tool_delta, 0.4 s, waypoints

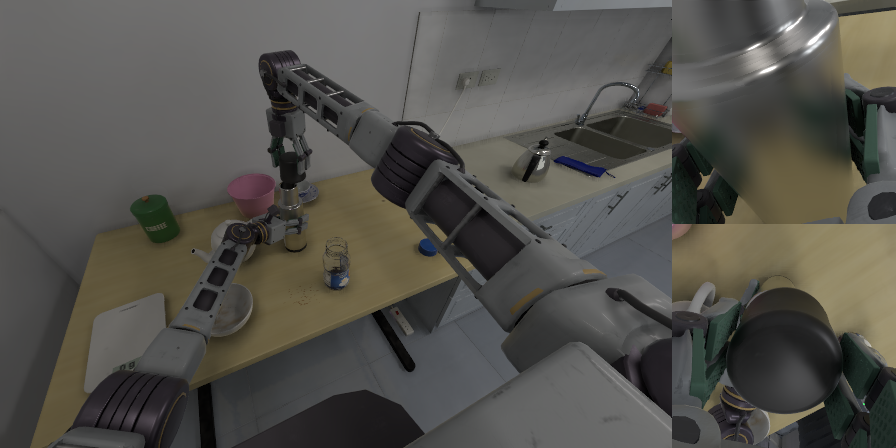R -125 370 686, 0 100 1, 89 1 -46, 71. L -136 569 683, 52 31 80, 84 0 -54, 73. Camera 1528, 0 66 75, 100 0 0

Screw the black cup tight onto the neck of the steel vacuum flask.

R498502501500500500483 L500500500500500500485
